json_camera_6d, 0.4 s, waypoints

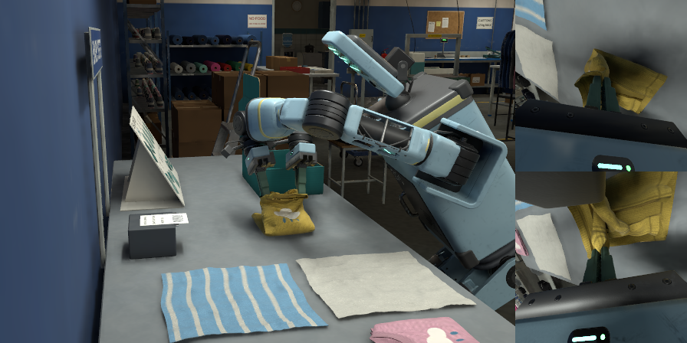R 118 53 1504, -1 96 -28, -29 27 92, 4. L 22 63 1478, 22 95 -23, -17 27 95, 4. Base. Camera 515, 0 -97 -24
{"right": {"position": [0.118, 0.053, 1.504], "rotation": [-0.956, -0.092, -0.279, -0.294, 0.266, 0.918], "gripper": 0.004}, "left": {"position": [0.022, 0.063, 1.478], "rotation": [-0.961, 0.171, -0.219, -0.169, 0.267, 0.949], "gripper": 0.004}, "base": [0.000, 0.000, 0.000]}

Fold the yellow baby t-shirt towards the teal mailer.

{"right": {"position": [0.111, 0.070, 1.529], "rotation": [-0.956, -0.094, -0.279, -0.294, 0.363, 0.884], "gripper": 0.000}, "left": {"position": [0.015, 0.078, 1.504], "rotation": [-0.963, 0.158, -0.219, -0.149, 0.367, 0.918], "gripper": 0.000}, "base": [0.000, 0.000, 0.000]}
